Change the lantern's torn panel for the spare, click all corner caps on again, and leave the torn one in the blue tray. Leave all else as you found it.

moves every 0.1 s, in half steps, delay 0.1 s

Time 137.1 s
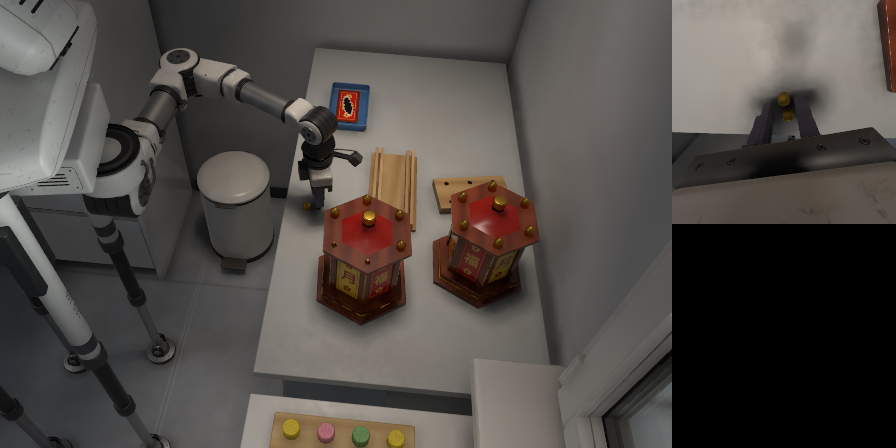C551 R498772485500600500519500402030e418714529

R500526500
R500512500
hold
R500500500
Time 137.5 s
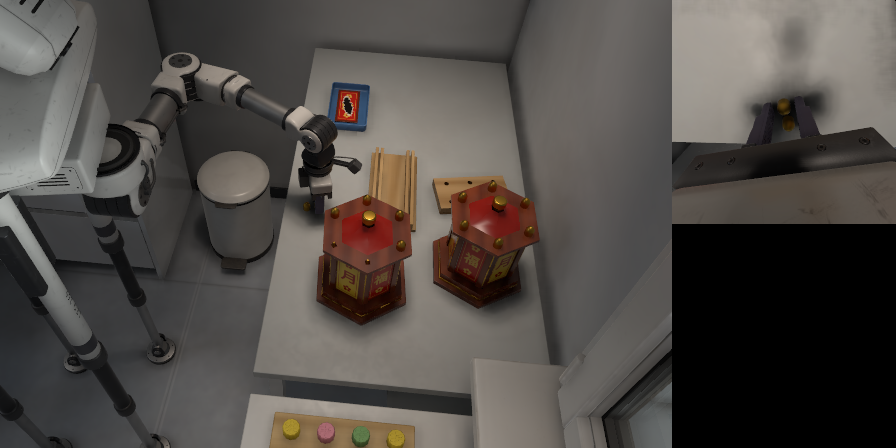C551 R498776485500600500519500402030e418717529

R500500500500500500470
hold
hold
hold
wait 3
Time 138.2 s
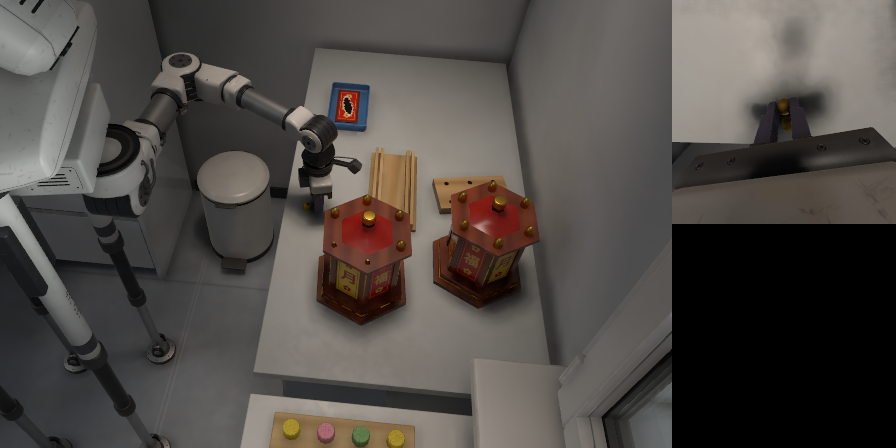C551 R498776485500600500519500402017e418717529

hold
R500476500
R500452500500498500500
R502432490500490500500
R506422480500482500500
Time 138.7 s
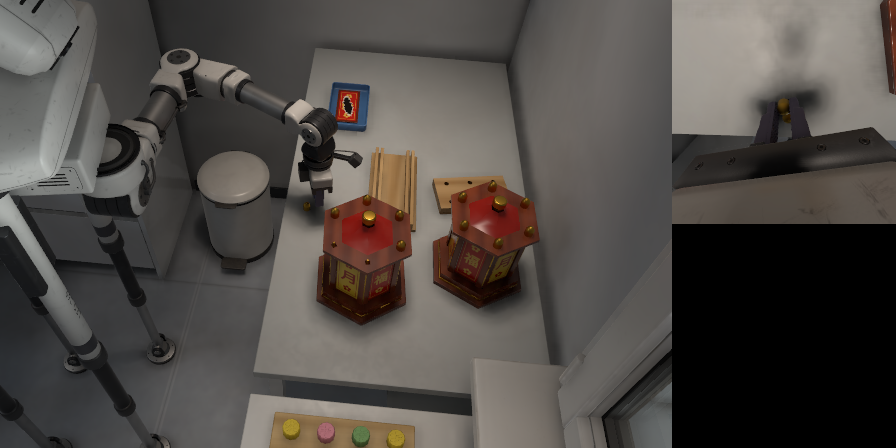C551 R498770485500600500520500402017e418715529

R513412463501476502500
R518410449499472503500
R521414439498470501500
R523418433500470500500
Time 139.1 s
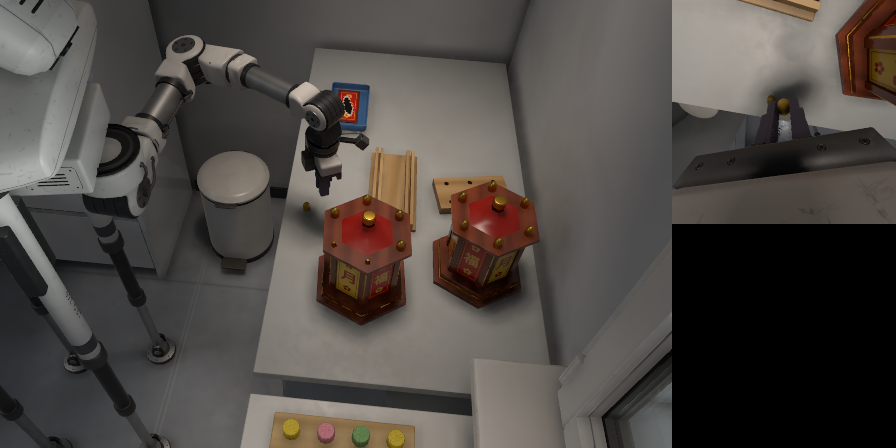C551 R501752476500600500538500407017e425705526

R523420429500472500500
R525422423500472500500
R527426423498472501500
R527430423498472501500
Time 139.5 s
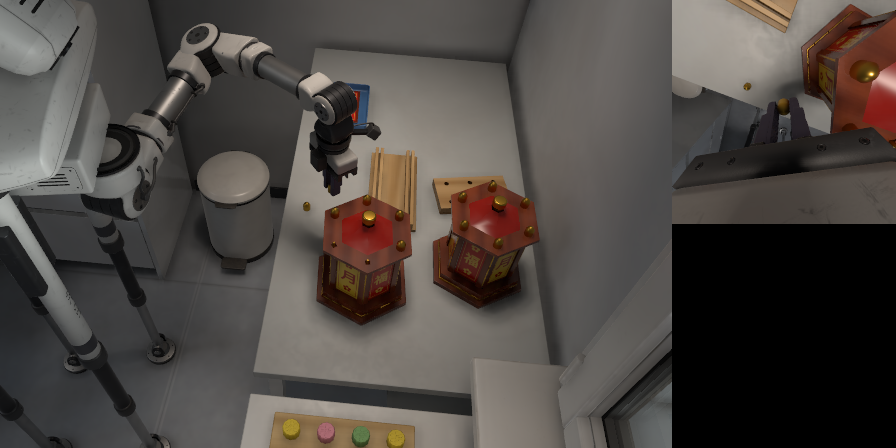C551 R506735461500600500556500417017e437693520

R528432420500472500500
R528434415500470500500
R529438413500470500500
R531444412500472500500
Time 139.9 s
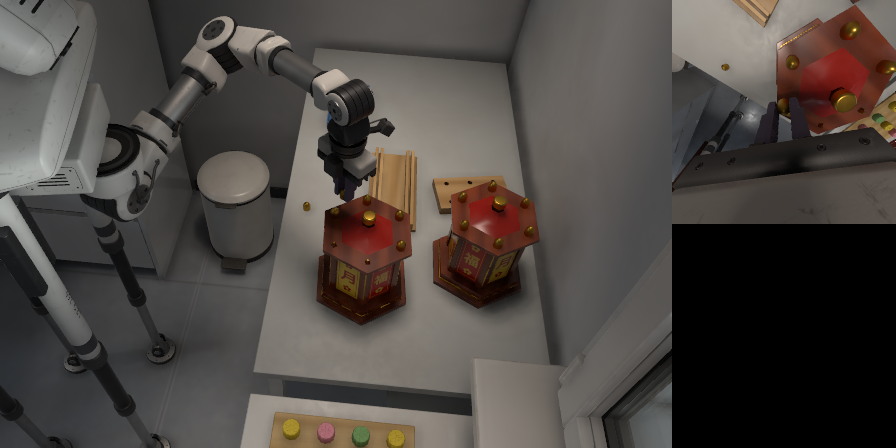C551 R512720443500600500573500431017e449681509

R532450409500472500500e559470429
R533458407500472500500e565486427
R534480404500472500500
R532502409499474498500
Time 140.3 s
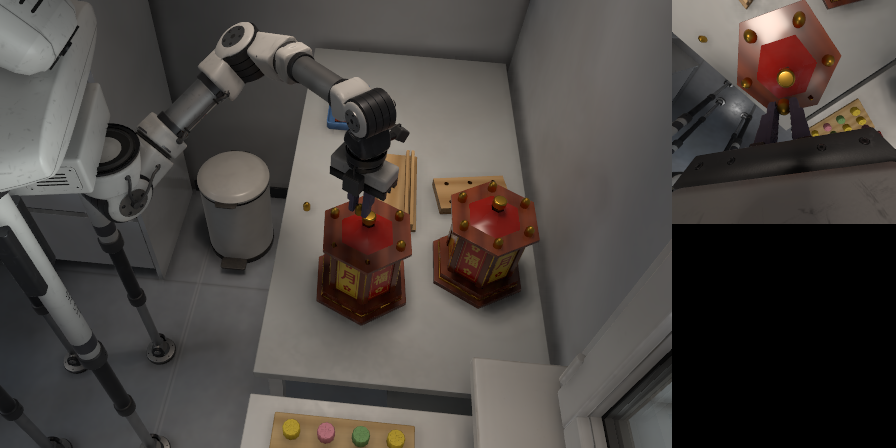C551 R518711427499600500584501445017e462675494

R522530434499482498500
R512548465
R505550487
R501536497
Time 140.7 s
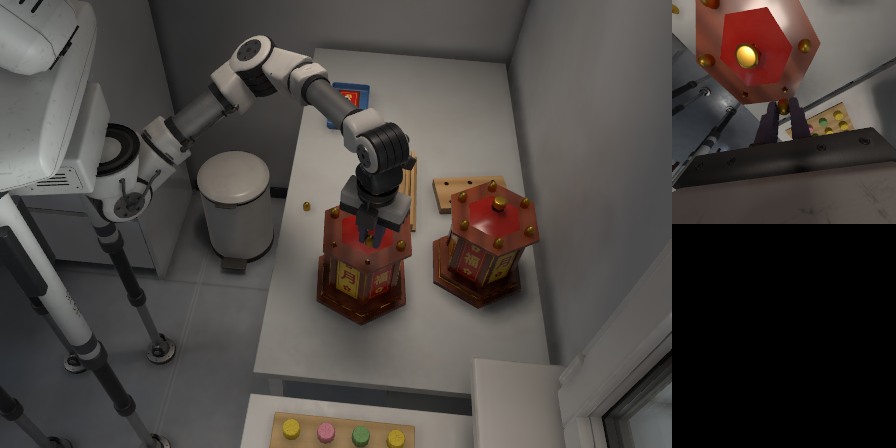C551 R523716412500600500590500457017e470675483

R498518501
R498506501500498500500
R500500500
hold
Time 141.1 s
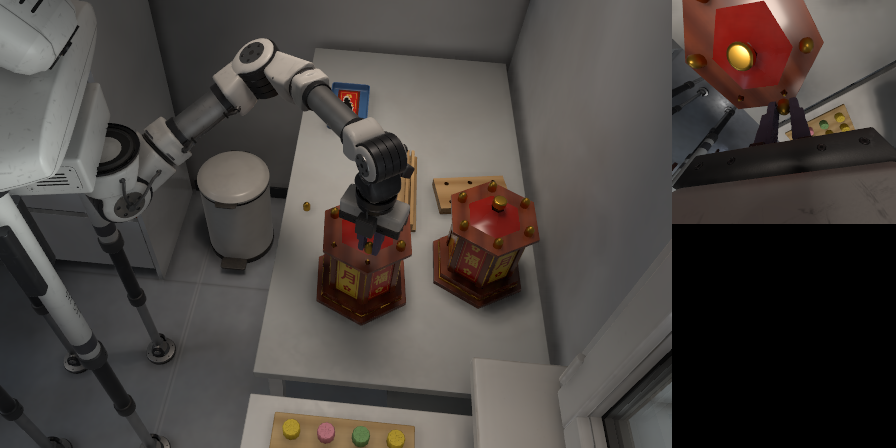C551 R523720412500600500591500458017e471677484

R501502502
R500516500
R500532500
R499538498
R498532501
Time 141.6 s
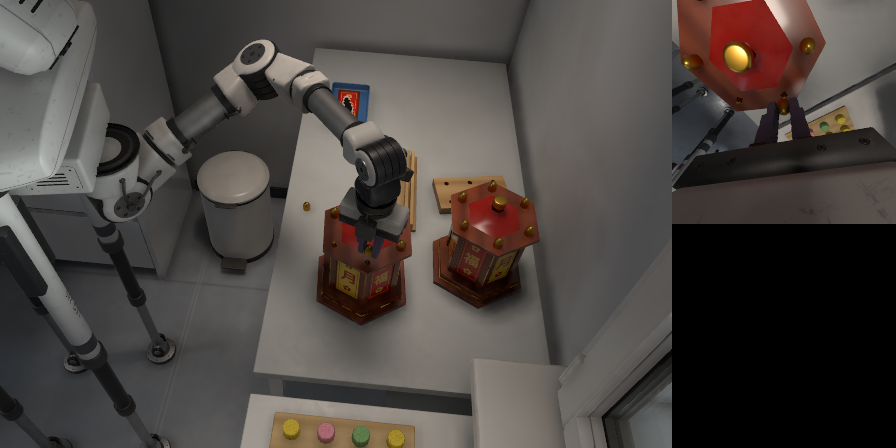C551 R523723412500600500591500458017e471678485

R498522501
R500514500
R500508500
R500504500
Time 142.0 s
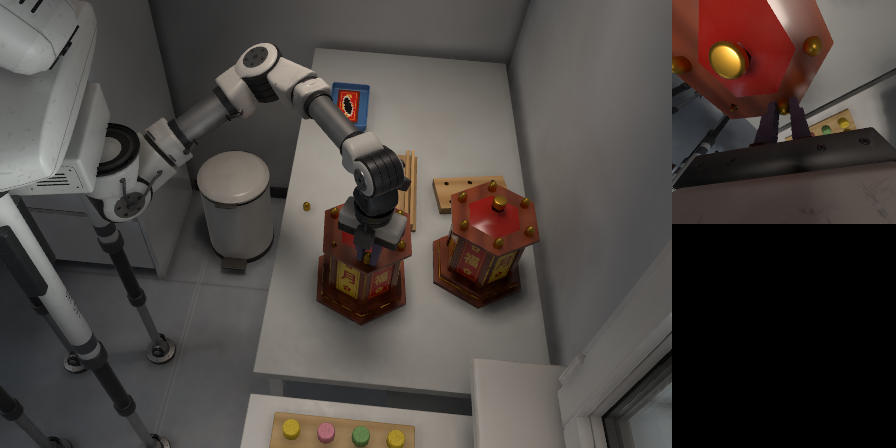C551 R523729412500600500591500458017e471681486

hold
hold
R500502500500500500510
R500504500500500500513
R500504500
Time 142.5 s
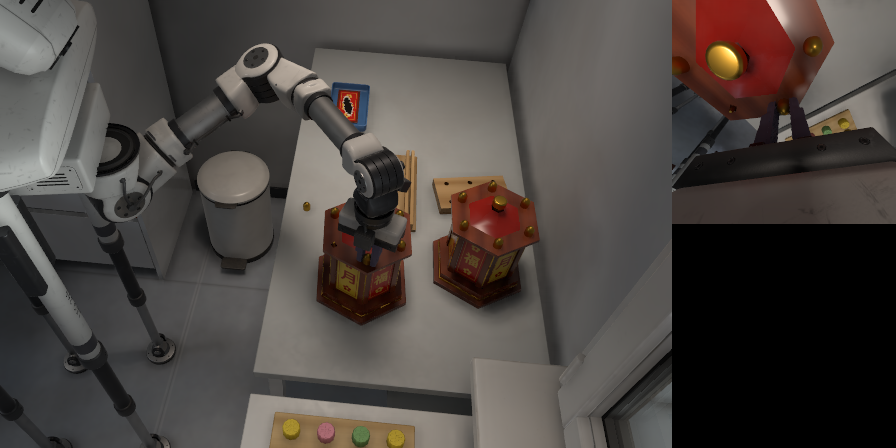C551 R523729412500600500591500458017e471681486

hold
hold
R500496500
R500480500
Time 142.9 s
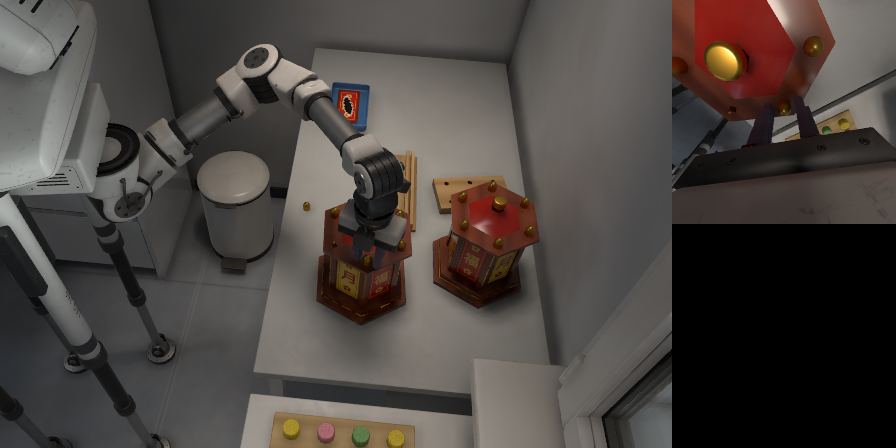C551 R523730412500600500591500458030e472681486

R500464500
R500470500
R500488500
hold
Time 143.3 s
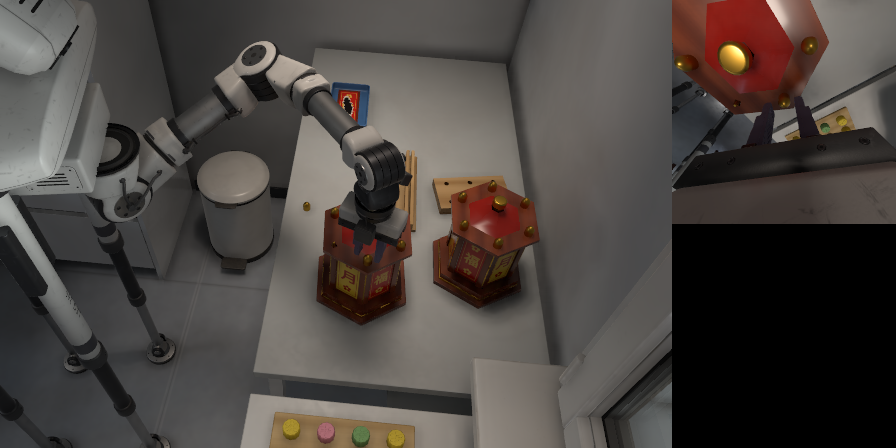C551 R523725412500600500591500458030e471679485

R500500500500500500470
hold
hold
hold
hold
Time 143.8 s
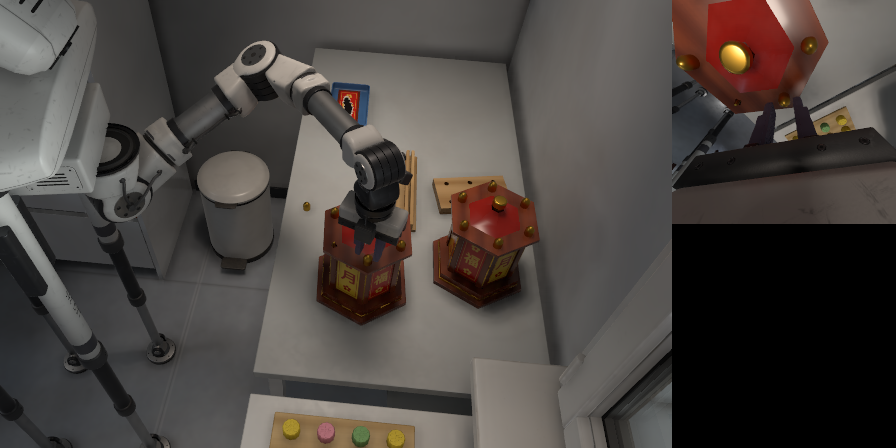C551 R523725412500600500591500458026e471679485

hold
R500502500
R500512500
R500522500
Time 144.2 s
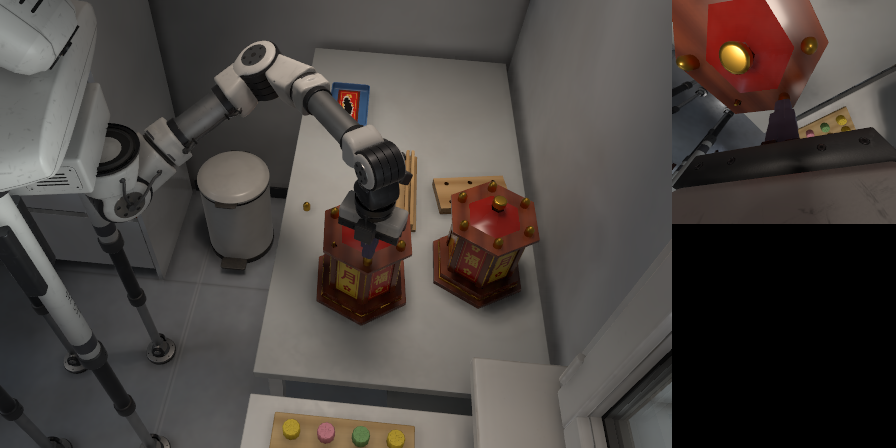C551 R523725412500600500591500458000e471679485

R500524500
R500528500
hold
R501530502
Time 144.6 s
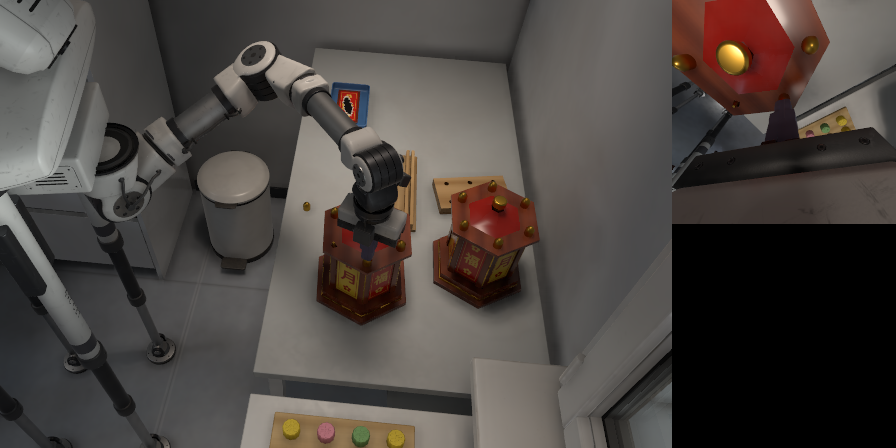C551 R522726412501600500591499458000e471680485

hold
hold
R503504501
R502476504502502504530
R495446513501510502500
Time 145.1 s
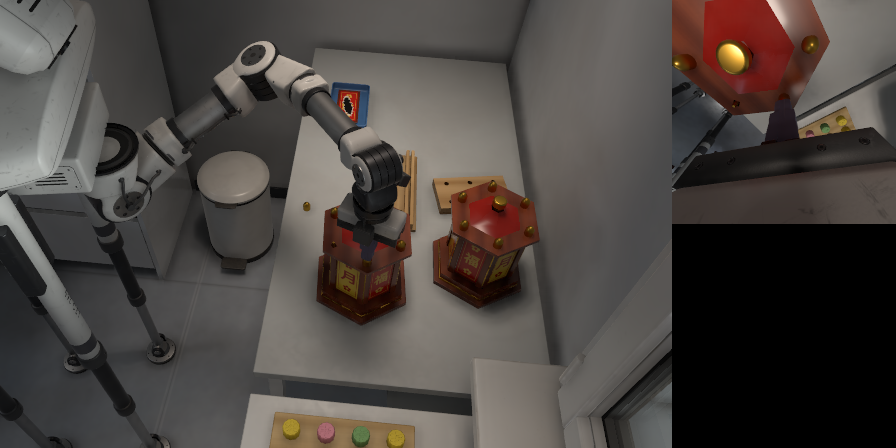C551 R522726412501600500591499458000e471680485

R486428531500518500500
R474446561499524498500
R466472585500526500500
R456496599500528500500
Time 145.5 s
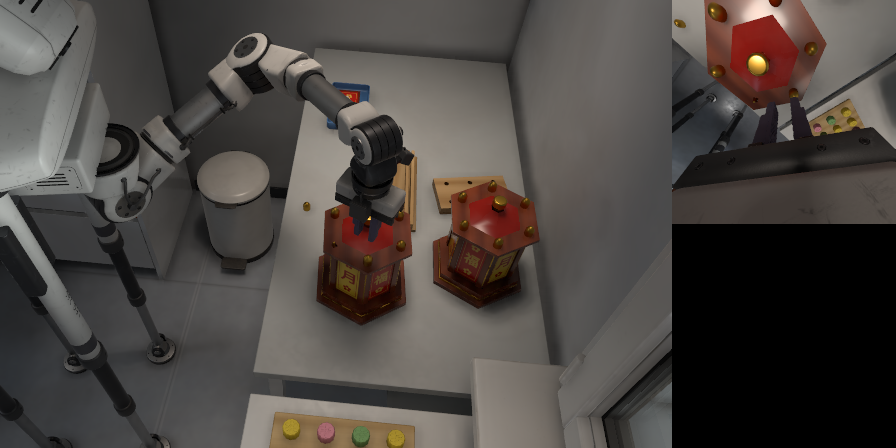C551 R520715419500600500585500448026e467676489

R455514600500530500500
R456530599500530500500
R459538595501528502500
R460546592501528502500
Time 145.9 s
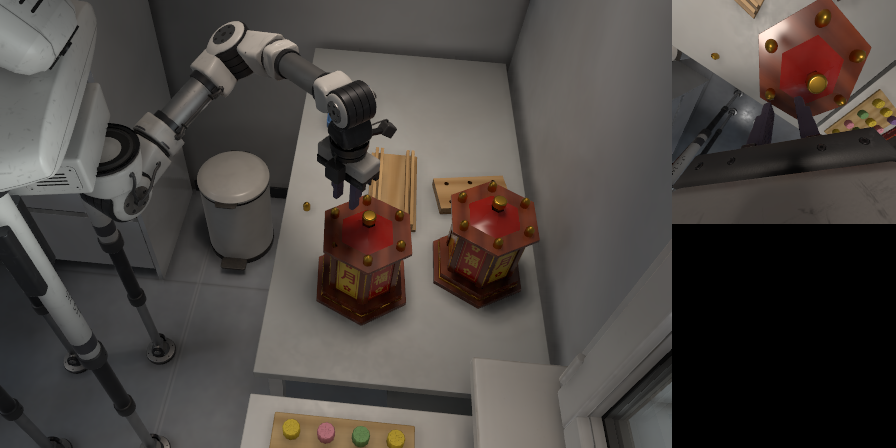C551 R511717439501600500572499431030e454682506

R460552588500528500500e421530558
R462558587500528500500e413518551
R463562584502528499500e420530545
R465568579500530500500e429548541
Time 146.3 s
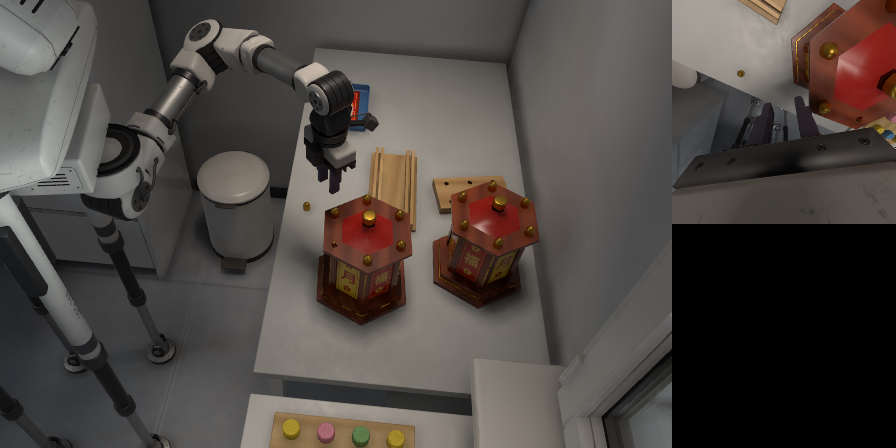C551 R503726456500600499559499419030e438689518

R467574574500530500500e433560537
R469580568500528500500
R472586562502528499500
R477592553503528501500
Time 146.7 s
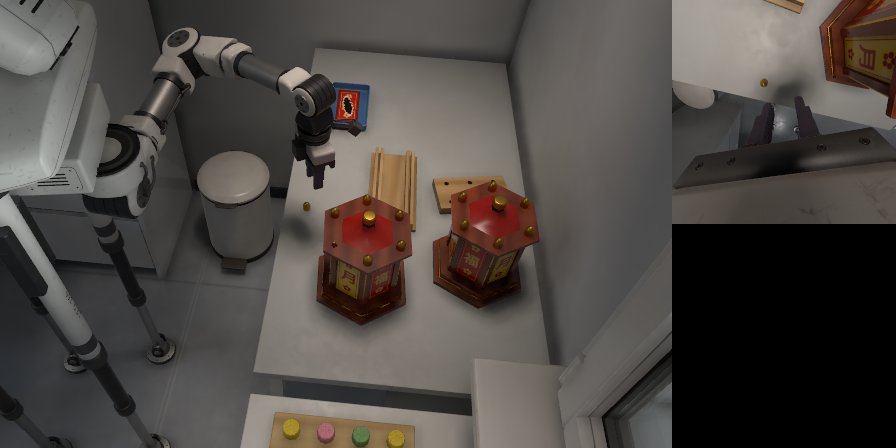C551 R495743474500600499538499407030e423701526

R482594542503528501500
R488586526500518500500
R494570514500508500500
R498546505
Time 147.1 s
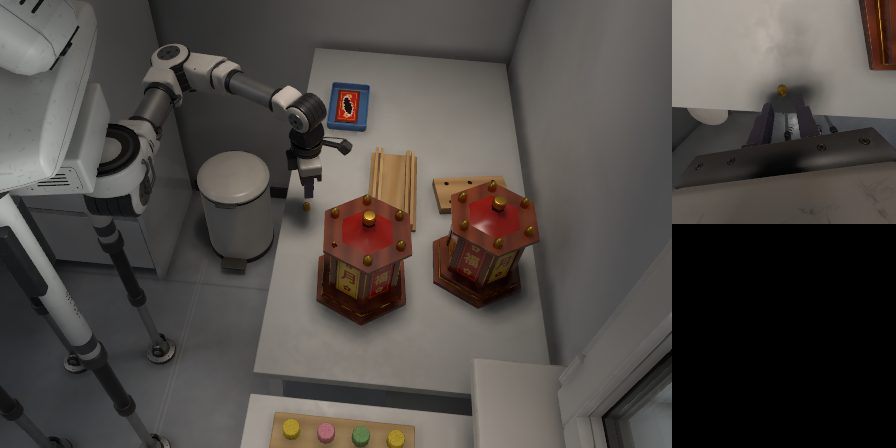C551 R491762483500600500521500402030e414713529

R500526500
R500512500
hold
hold
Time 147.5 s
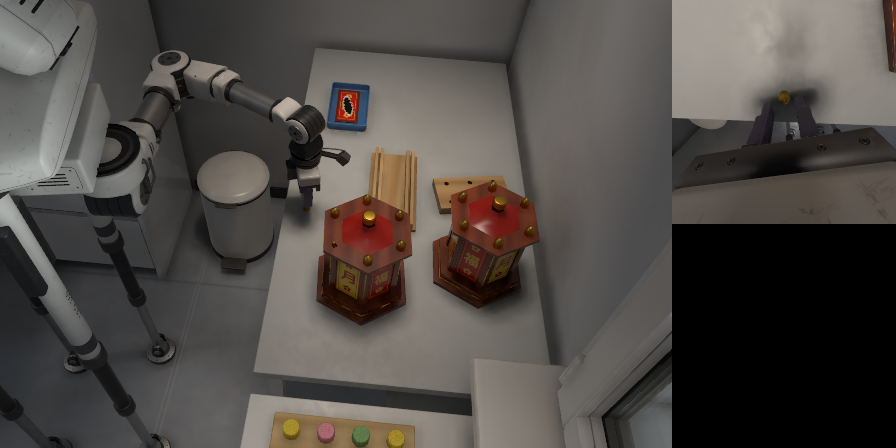C551 R491769484500600500520500402030e413717529

hold
R499518498
R499536498
R499538498
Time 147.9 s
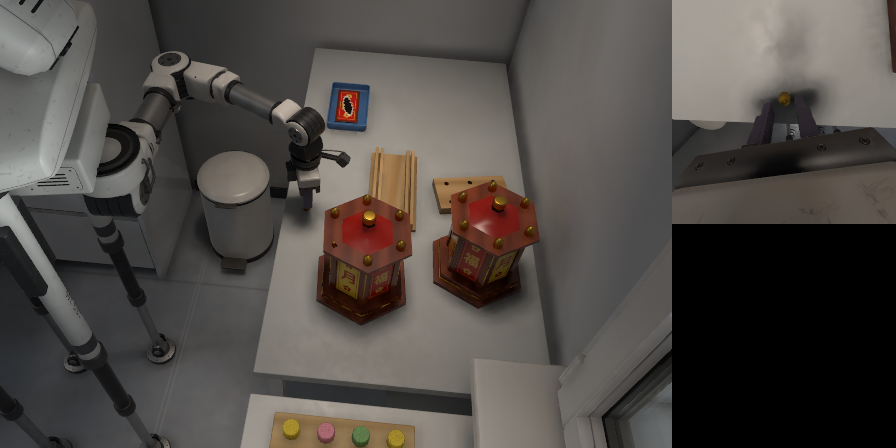C551 R490772484500600500520500402030e413717529

R500526500
R500514500
hold
hold
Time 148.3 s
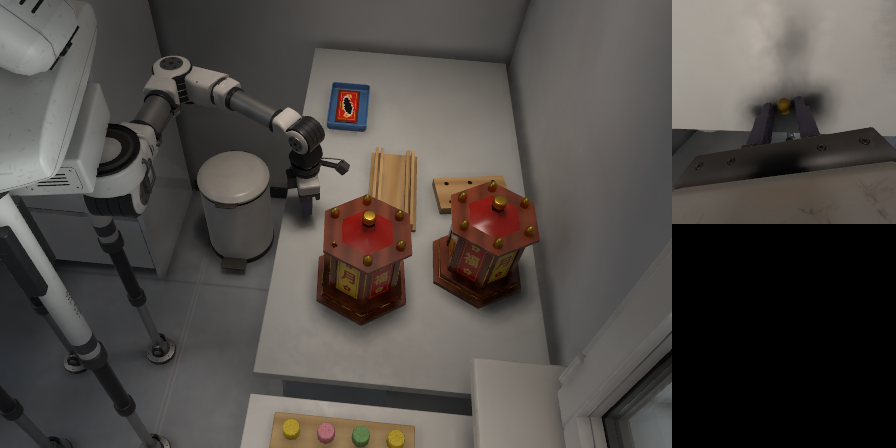C551 R490776484500600500520500402030e413720529

R500498500500502500470
hold
R500500500
hold
hold
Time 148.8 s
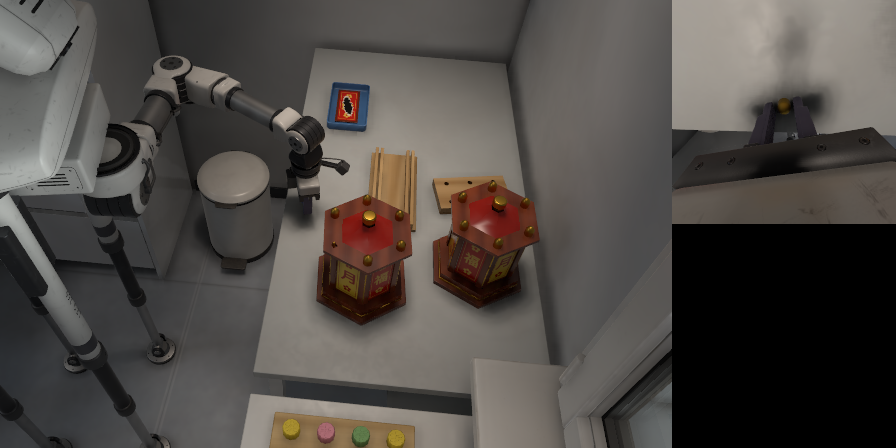C551 R491776484500600500519500402019e413720529

hold
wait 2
R500478500
R500452500500498500500
R501432497500496500500
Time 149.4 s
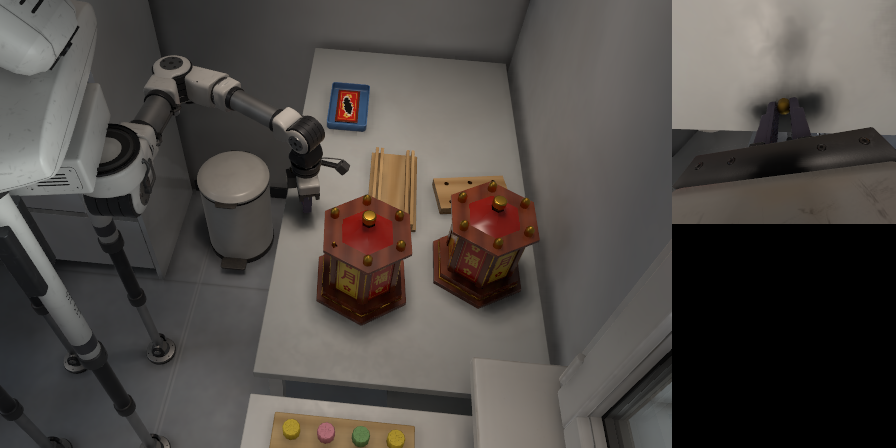C551 R491775484500600500519500402017e413719529

R503422492500494500500
R505412482500492500500e518458496
R508406470500490500500e531454492
R510408455498488501500
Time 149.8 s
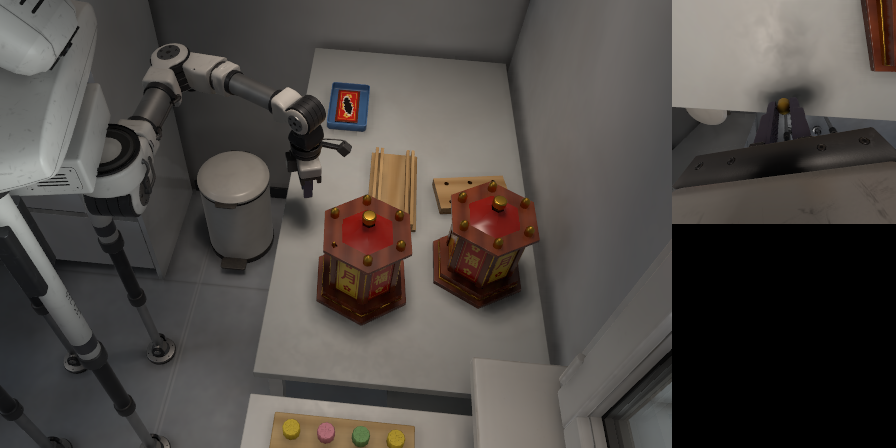C551 R491761483500600500522500403017e415711529

R513412445500490500500e542424482
R516422437500490500500e542412476
R519426429500490500500e550420469
R518434422498490501500e557440466
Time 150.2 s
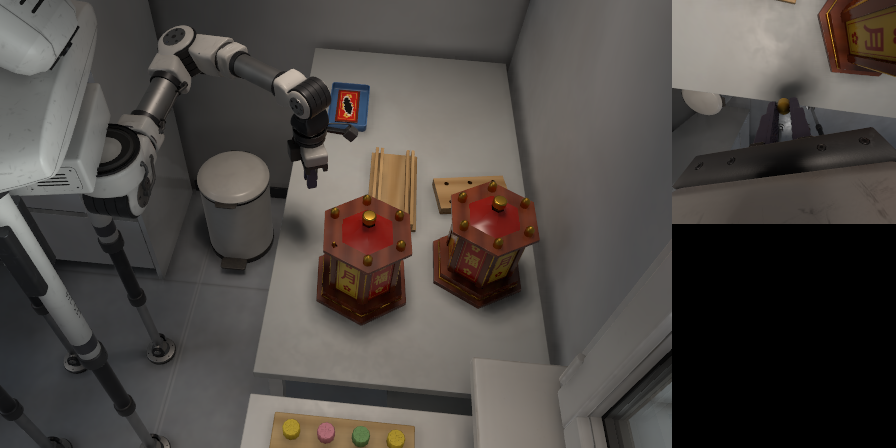C551 R494740471500600501530500405017e423696525

R521438419498490501500e560448462
R522444416500488500500e564456458
R522448412500490500500e571468455
R523456409500490500500e571470450
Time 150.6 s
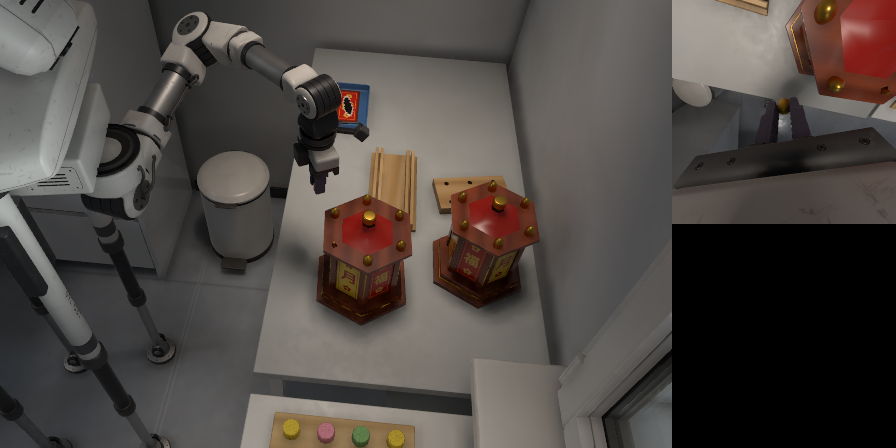C551 R498727454500600500538500407017e436684517

R524460406498490501500e566464444
R523468405500490500500
R524476406500490500500e565478437
R520490422e557494448
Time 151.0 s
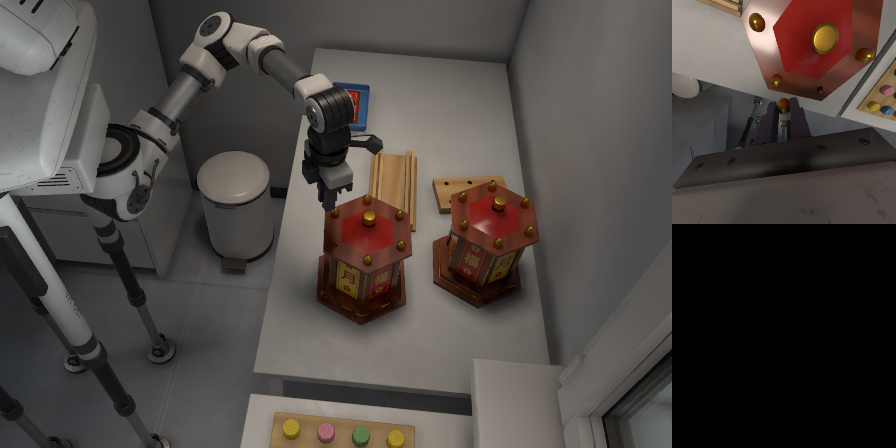C551 R502719437499600500544500410017e451677505

R514504442e541502465
R508516470499498498500
R502522490
R500518500
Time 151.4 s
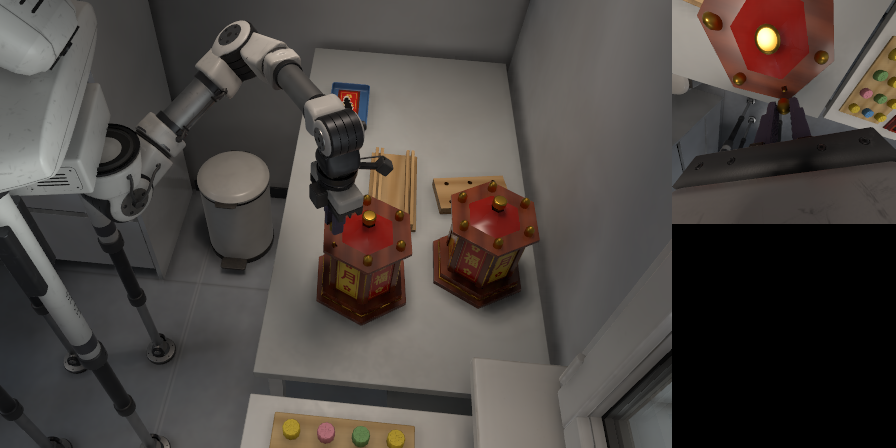C551 R506718421500600500547500412017e460676497

hold
hold
hold
R501518502
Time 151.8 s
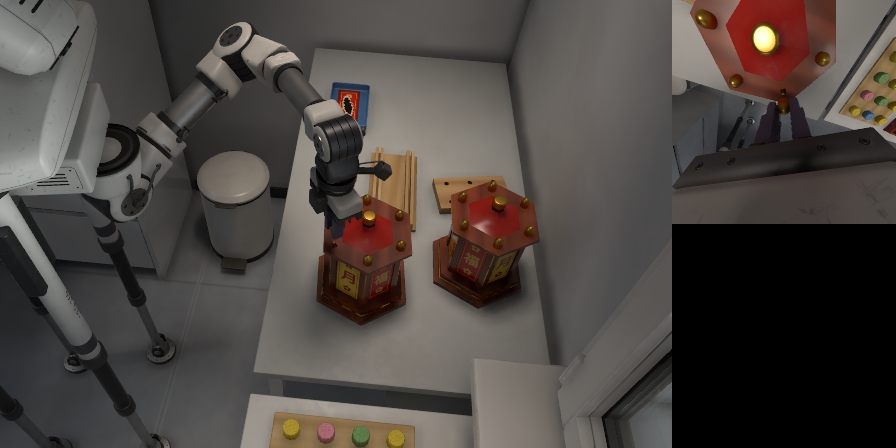C551 R506720421500600500548500412017e460677497

R504538503
R504542503
R501532502
R500522500
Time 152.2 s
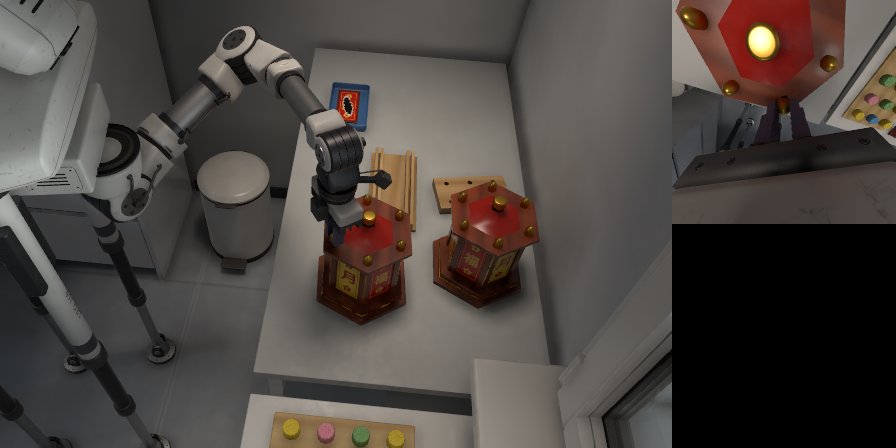C551 R507727422500600500548500412017e461680498

R500514500
R500508500
hold
hold
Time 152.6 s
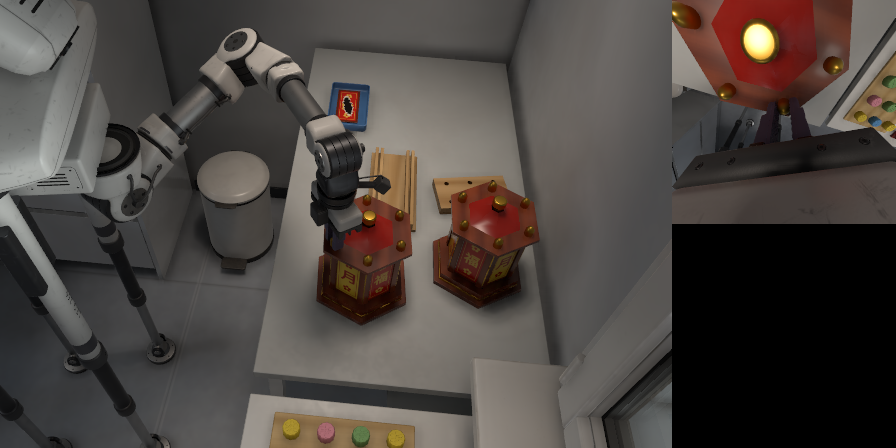C551 R507730422500600500548500412017e461681499

hold
R500502500500500500510
R500504500500500500513
R500504500
R500502500
hold
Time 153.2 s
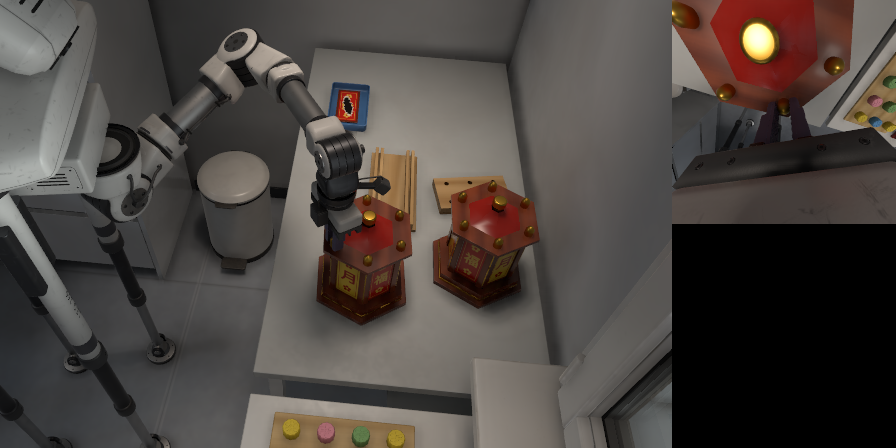C551 R507730422500600500548500412021e461682499

R500498500
R500480500
R500464500
R500470500
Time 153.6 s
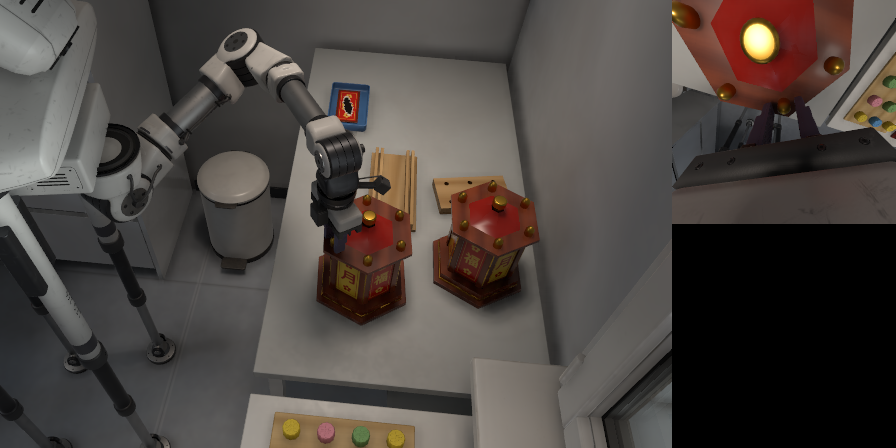C551 R507730422500600500548500412030e461681499

hold
hold
R500500500500500500470
hold
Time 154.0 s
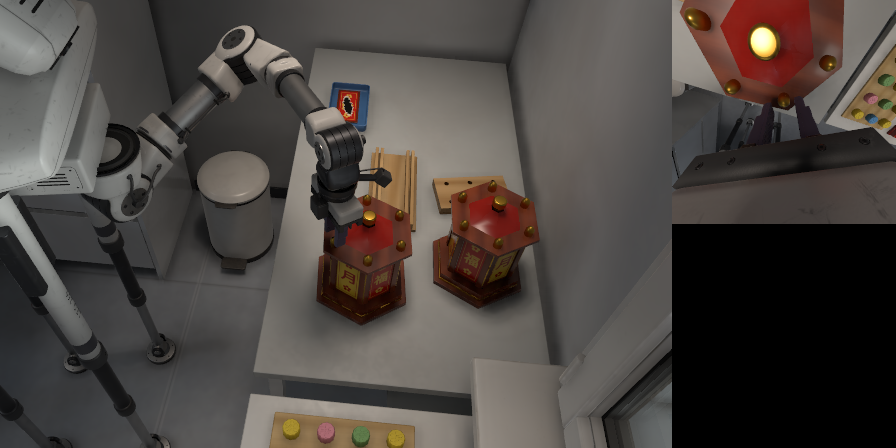C551 R507725422500600500548500412030e460680498

hold
hold
hold
hold
R500502500
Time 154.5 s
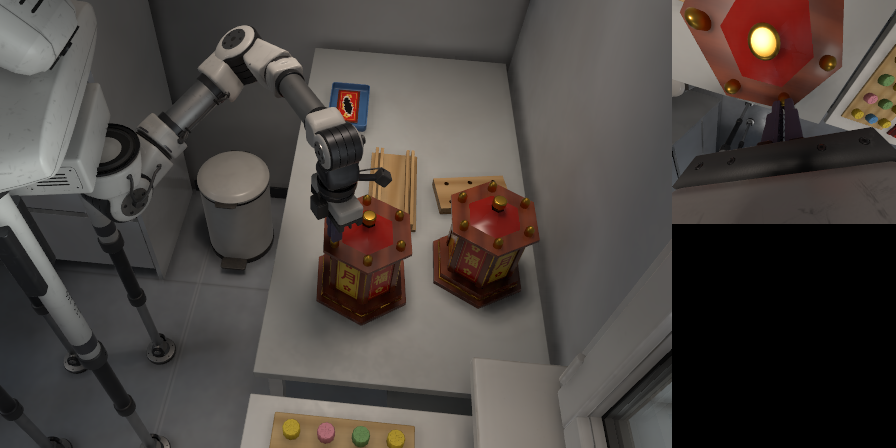C551 R507725422500600500548500412000e460680498

R500512500
R500522500
R500524500
R500532500
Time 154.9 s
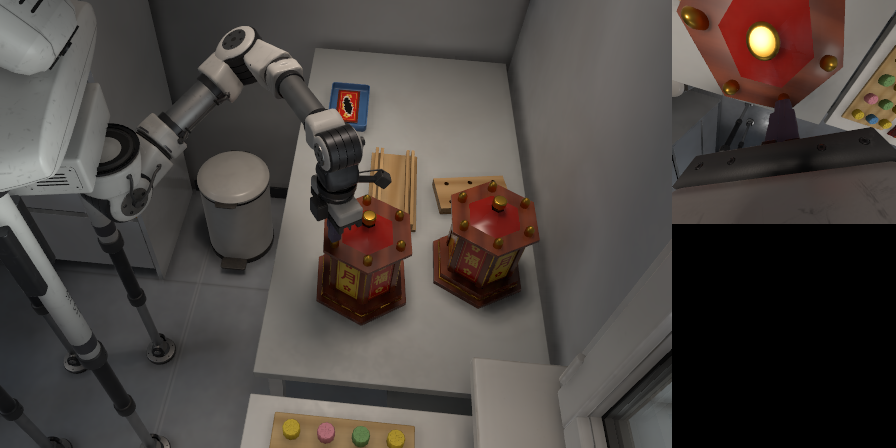C551 R507726422501600500548500412000e461680499

hold
hold
hold
R504504503
R504478503501500502540
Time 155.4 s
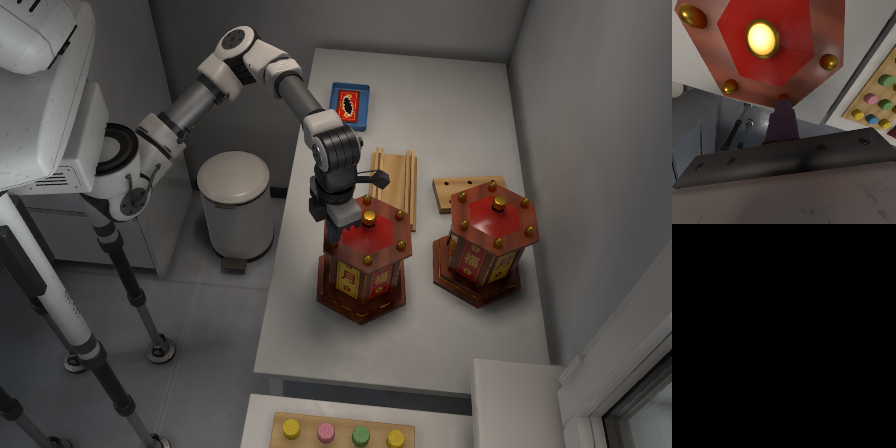C551 R507726422501600500548499412000e461680499

R503456501501500502540
R496442500500500500540
R491436500500500500540
R484430503500500500540
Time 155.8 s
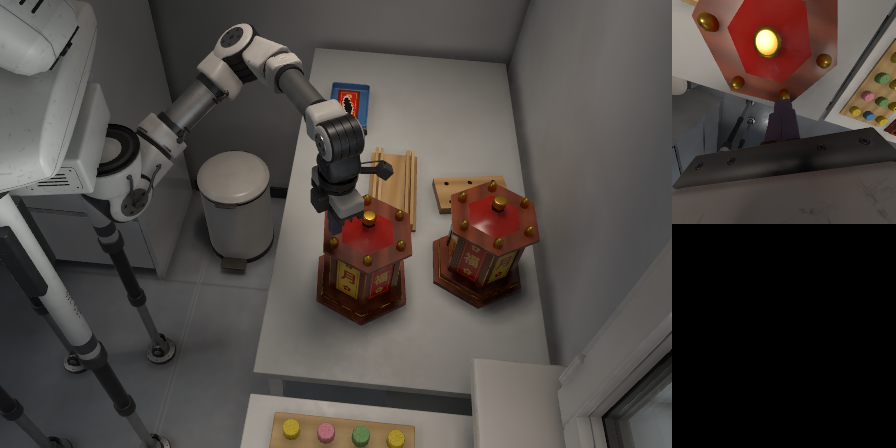C551 R507719422500600500548500412006e460677497

R465432506500500500540e472466502
R444440507500500500540e463468511
R427458511500500500540e457478521
R421474511500500500540
